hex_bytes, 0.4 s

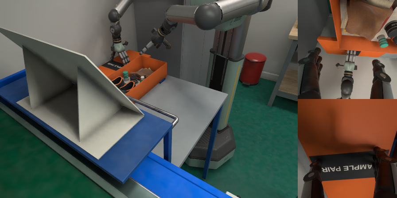R -247 663 1308, -3 100 -6, 80 -1 -59, 126, tips 0 -76 145, 23 73 147, 0 74 147, -23 74 147. L -26 516 1187, -53 75 39, -59 1 -81, 126, tips 0 76 145, 23 -74 147, 0 -74 147, -23 -74 146. Base. Camera 711, -3 61 79, 100 5 0

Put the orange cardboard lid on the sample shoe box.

9847FB7E581185D7FD000800800800800800800800800800800800800800800800800800800000800800800800800800800800800800800800800800800
